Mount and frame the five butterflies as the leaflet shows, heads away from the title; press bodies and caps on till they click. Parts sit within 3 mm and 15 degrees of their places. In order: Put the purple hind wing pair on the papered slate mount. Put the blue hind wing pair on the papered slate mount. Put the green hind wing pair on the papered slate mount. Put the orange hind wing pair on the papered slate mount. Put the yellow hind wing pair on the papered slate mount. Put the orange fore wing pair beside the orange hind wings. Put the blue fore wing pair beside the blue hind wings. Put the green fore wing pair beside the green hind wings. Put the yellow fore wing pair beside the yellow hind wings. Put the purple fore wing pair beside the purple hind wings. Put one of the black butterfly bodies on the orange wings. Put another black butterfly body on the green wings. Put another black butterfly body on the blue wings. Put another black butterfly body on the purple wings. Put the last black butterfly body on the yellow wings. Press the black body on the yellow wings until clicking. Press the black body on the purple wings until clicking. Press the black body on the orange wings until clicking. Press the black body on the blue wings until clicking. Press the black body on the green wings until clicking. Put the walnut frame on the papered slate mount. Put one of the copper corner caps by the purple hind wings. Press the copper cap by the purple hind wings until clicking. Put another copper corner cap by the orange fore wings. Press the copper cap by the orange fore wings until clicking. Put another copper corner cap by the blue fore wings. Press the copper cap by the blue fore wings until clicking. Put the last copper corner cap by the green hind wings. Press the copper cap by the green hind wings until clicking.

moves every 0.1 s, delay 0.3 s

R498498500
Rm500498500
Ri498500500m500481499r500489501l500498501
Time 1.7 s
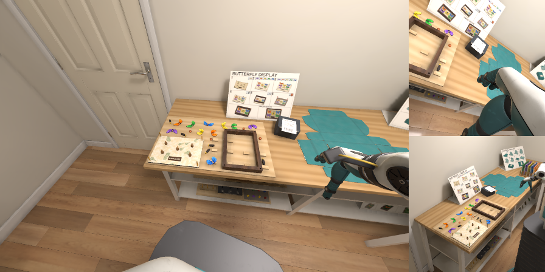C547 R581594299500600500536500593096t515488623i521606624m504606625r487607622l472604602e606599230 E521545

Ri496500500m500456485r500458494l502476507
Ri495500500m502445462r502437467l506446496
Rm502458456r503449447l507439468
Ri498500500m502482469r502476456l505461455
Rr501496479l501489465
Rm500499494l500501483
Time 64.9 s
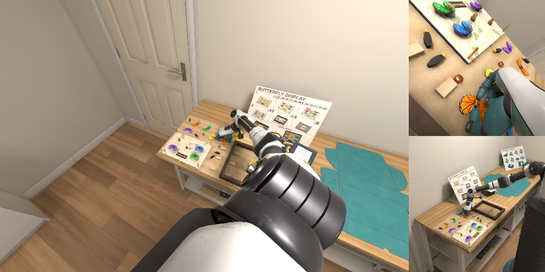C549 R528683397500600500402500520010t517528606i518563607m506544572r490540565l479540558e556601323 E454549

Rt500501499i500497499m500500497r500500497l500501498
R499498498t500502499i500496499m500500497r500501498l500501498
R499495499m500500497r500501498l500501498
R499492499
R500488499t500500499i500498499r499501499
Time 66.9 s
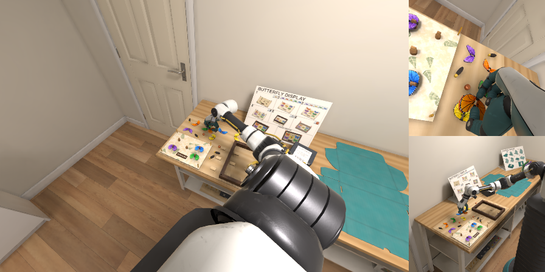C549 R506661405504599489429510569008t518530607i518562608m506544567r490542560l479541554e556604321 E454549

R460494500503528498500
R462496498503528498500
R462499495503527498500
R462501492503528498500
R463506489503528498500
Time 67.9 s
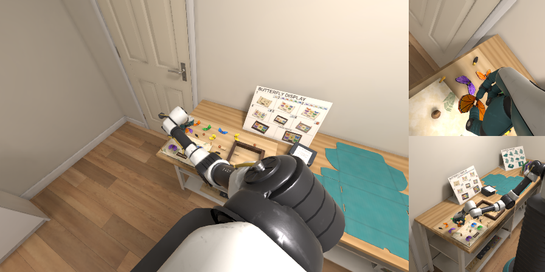C549 R466662404501600496520503598008t518530607i518562608m506545565r490542558l479541552e504616312 E454549

R494513492502508501500
R498505495
hold
hold
hold
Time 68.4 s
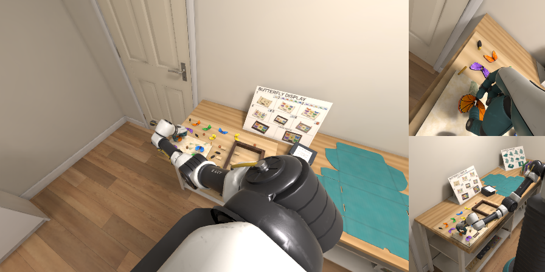C549 R458673398500600500545500589008t518530607i518562608m506545565r490542558l479541552e490613308 E454549

R500499499497497496500
R500500499496494494500
R500500500497495495500
R501502499
R500501499
R500503498
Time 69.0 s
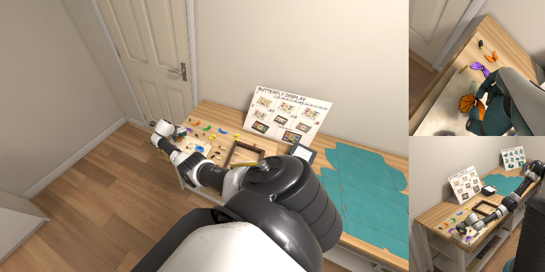C549 R458674398505600497542501591008t518530607i518562608m506545565r490542558l479541552e489611309 E454549

R500503499
R500503499
R500502499
R501503498
hold
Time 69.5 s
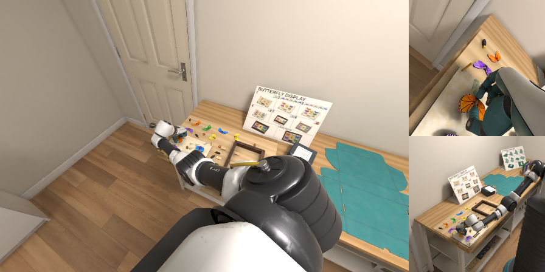C549 R458676397507600496540501592008t518530607i518562608m506545565r490542558l479541552e488610310 E454549

hold
R500498499
hold
hold
Ri501497498
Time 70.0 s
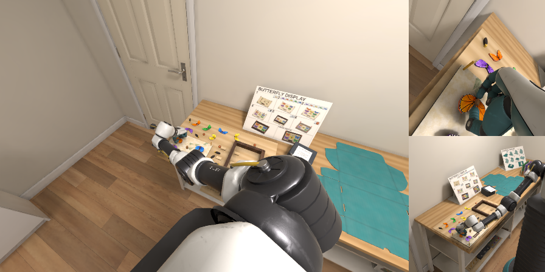C549 R458678398507600496540501592008t518530607i518562608m506545565r490542558l479541552e487610310 E454549

Rt499499500i500501499m500499503r500499502l501499503
Rt499495501i499506500m500499507r500499506l500499503
Rt499494499i499508500m500499508r499500505l500499506
Rt499494499r499500504
Rr500500502l500499504
Rt500499500r500500502
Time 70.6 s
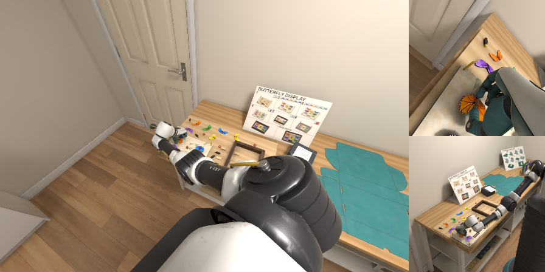C549 R458678398507600496540501592012t517527607i518565607m506544570r491541562l479540555e487609310 E454549

Rr500500502
Rt500501500
Rr500499501
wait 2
R500496499
R500493499
R500489498
R501487498
